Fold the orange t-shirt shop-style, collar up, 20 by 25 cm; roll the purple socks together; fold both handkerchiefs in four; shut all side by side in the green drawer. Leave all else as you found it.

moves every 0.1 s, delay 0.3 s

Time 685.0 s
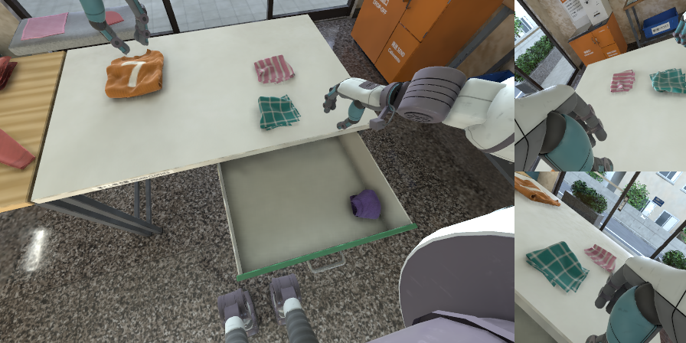C564 R557621357492598516455482588046t521525653i530591654m506592655e668550261 L420573374500600500436500423027t521466653i530418654m505418654e350560265 E485564

R478497518498501499500e474459548
R476496520498502499500
R471497523497503499500e465469550
R464497526496504499500e458474553
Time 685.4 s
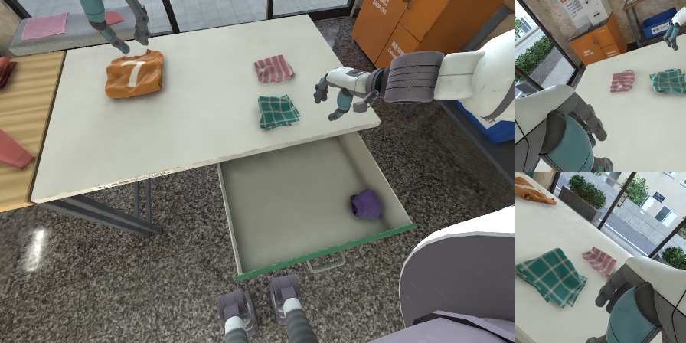C564 R550619364494599513457485589050t521523653i530593654m506593654e661525283 L420573374500600500436500423027t521466653i530418654m505418654e350561265 E485564

R460500526496505499500e452477553
R458502525496506498500
R459502523497506498500
R461501522497505499500
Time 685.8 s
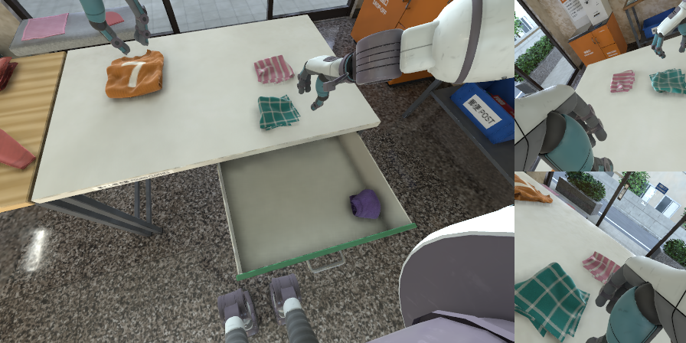C564 R537618375496600508462491592050t521523653i530593654m506593654e646511305 L420573374500600500436500423027t521466653i530418654m505418654e350561265 E485564

R465502520497505499500
R470502518497504499500
R476501514498503499500
R484500509499502500500
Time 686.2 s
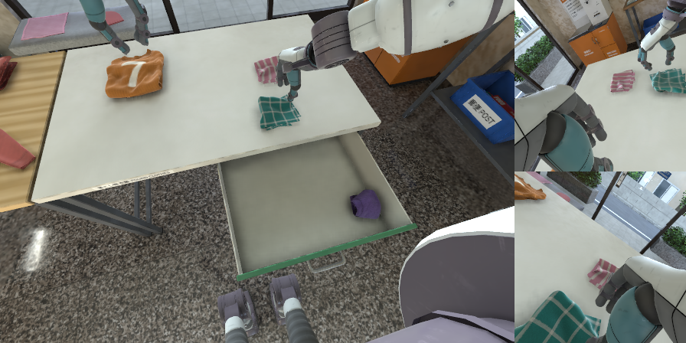C564 R520619384499600503469497595050t521523653i530593654m506593654e624503324 L420574374500600500436500423027t521466653i530418654m505418654e350561265 E485564

R493499504500501500500
hold
hold
hold
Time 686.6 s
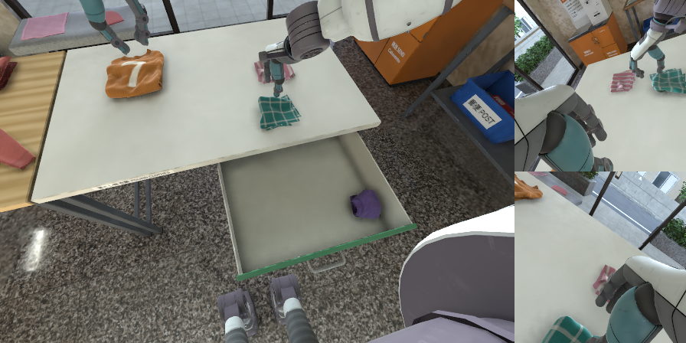C564 R511620389500600500473500596050t521523653i530593654m506593654e610500332 L420574374500600500436500423027t521466653i530418654m505418654e350561265 E485564

hold
R499503501500501500500t500501500i500499500m500499500
R499506501499501500500t500505500i500496500m500495500
R499509501499502500500i500492500
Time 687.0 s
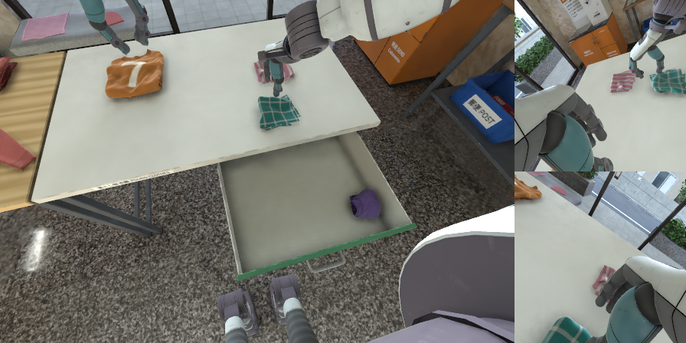C564 R511620389500600500473500596050t521523653i530593654m506593654e609500333 L420573374500600500436500423027t521466653i530418654m505418654e350561265 E485564

R498510501499502500500t500504500i500496500m500495500
R497512500498502499500t500504500i500496500m500495500
R497511501498502499500i500496500m500495500
R498511501t500503500e496512505
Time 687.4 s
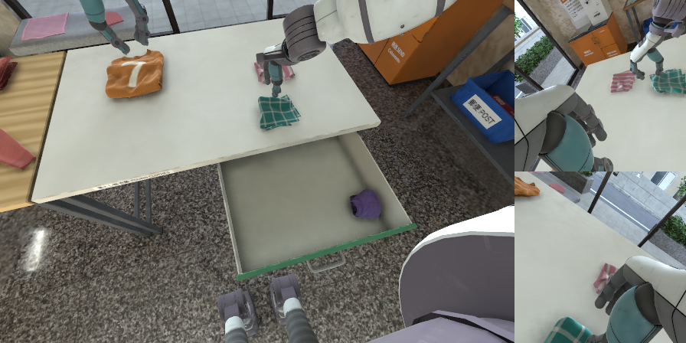C564 R510622390500600499476501597041t521527653i530588654m506589654e608501334 L420573374500600500436500423027t521466653i530418654m505418654e350561265 E485564

R499512500500501500500t500499500i500501500m500501500e503516503
R500513499t500506499i500497499m500498499e503518503
R501512499t500501500i500499500m500499500e504518502
R500510500i500499500m500499500e504512501
